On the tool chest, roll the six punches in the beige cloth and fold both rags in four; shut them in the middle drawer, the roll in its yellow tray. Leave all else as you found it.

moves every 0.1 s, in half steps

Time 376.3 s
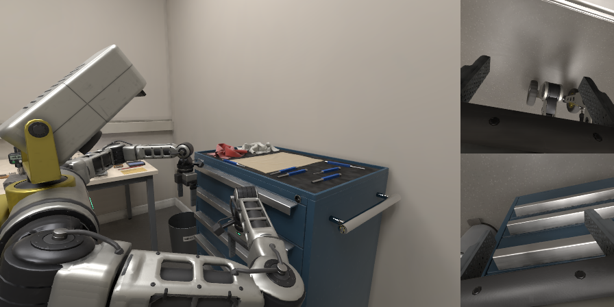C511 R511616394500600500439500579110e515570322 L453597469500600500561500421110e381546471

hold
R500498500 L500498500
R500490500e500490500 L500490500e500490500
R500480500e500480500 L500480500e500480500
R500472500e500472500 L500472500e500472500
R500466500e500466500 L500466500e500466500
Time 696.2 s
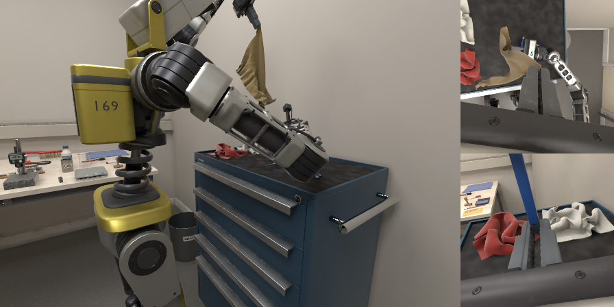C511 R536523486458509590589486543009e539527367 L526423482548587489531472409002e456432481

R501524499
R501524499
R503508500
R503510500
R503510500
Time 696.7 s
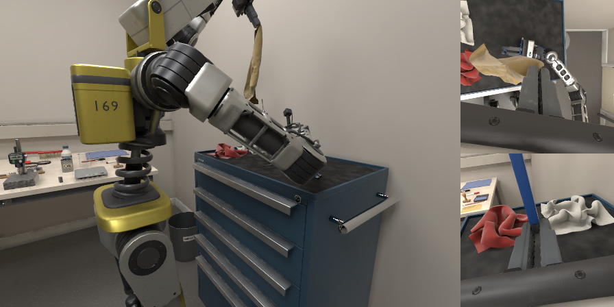C511 R537528486459510590590487543009e538528367 L526422481549586489530471409002e455432480

R500510500
R500510500
hold
hold
R500500500
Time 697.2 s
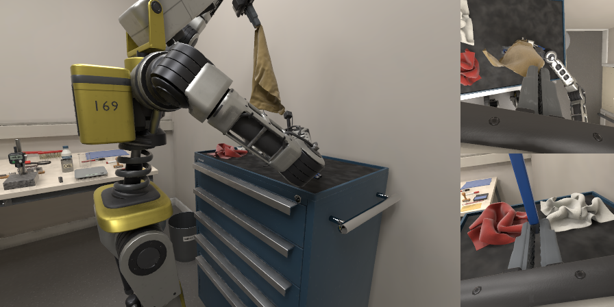C511 R537530486458510590590487543009e538529367 L526422481549587489530471409002e455432480

hold
hold
hold
hold
hold
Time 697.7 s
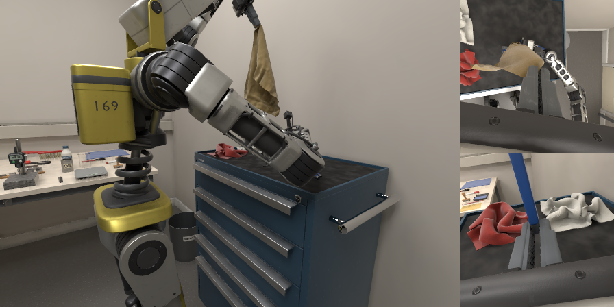C511 R537530486458510590590487543009e538529368 L526422481549587489530471409002e455432480

hold
hold
hold
hold
hold
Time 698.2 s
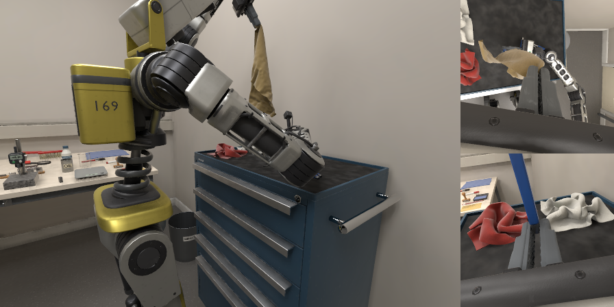C511 R537530486458510590590487543009e538529368 L526422481549587489530471409002e455432480

hold
hold
hold
hold
hold
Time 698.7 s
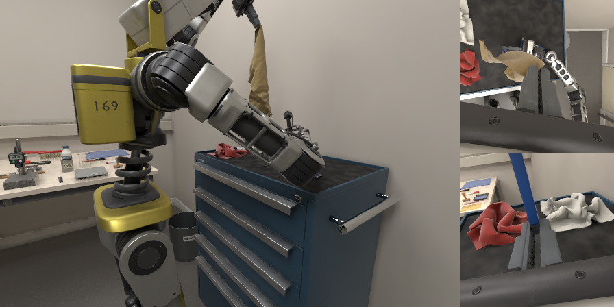C511 R537530486458510590590487543009e538529368 L526422481549587489530471409002e455432480

hold
hold
hold
hold
hold
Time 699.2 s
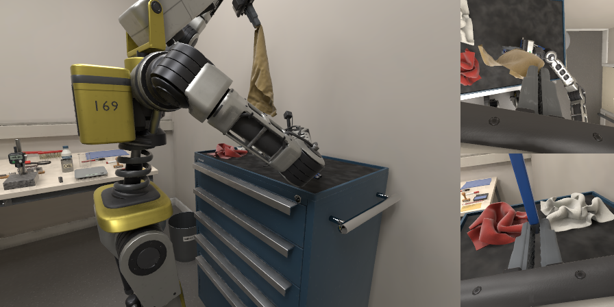C511 R537530486458510590590487543009e538529368 L526422481549587489530471409002e455432480

hold
hold
hold
hold
hold
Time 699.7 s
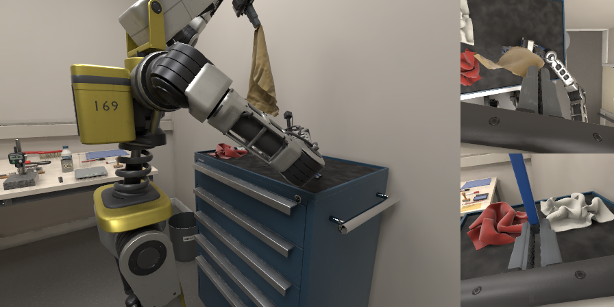C511 R537530486458510590590487543009e538529368 L526422481549587489530471409002e455432480

hold
hold
R521498487
R541496472
R549496467
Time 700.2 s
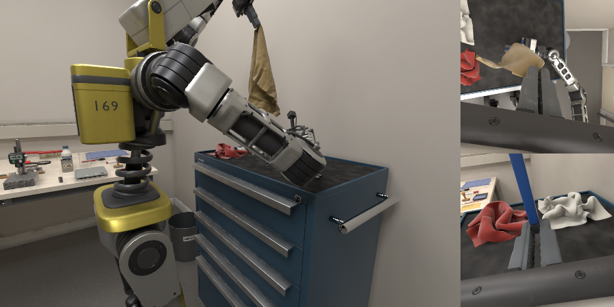C511 R541530483458510590590487543009e538529366 L526422482549587489530471409002e455432480

R549496469
R548494471
R545496471500498497500
R533500468497492489500
R521506467493484479500 L500502500
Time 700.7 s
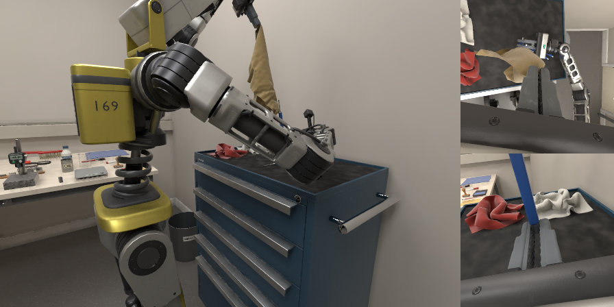C511 R553529474456512589588484545009e540526363 L526422481549587489530471409002e455432480

R515508467490478473500 L499506499
R516506466490476473500 L496512499
R516506466490478473500 L496514499
R516508466491478472500 L497516497
R516506466491478472500 L496516496
